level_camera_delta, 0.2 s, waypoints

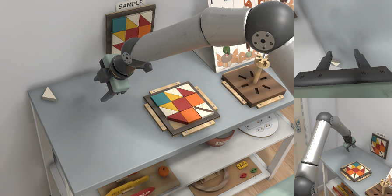R -82 757 791, -43 86 26, 37 43 -82, 60. Camera 823, 6 70 71, 100 -8 0

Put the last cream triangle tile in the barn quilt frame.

R447500507486517517500
